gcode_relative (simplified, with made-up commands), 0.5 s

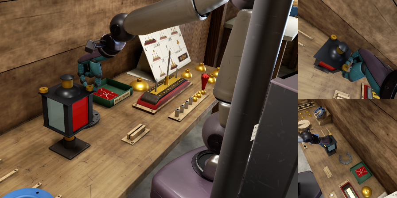R 484 139 233, 0 0 -100, 96 27 0, 15, tips 15 25 124, 16 65 125, 7 45 70, -10 42 61, -21 40 56. Camera -295 596 665, 65 -60 -46, -64 -76 8

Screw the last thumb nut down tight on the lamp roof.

G91 G1 X0.0 Y0.1 Z0.0 A0.0 B0.0 C0.0 S2.2
M100 (thumb) -12.9 11.4 -0.8
M100 (index) 12.7 -9.8 -1.4
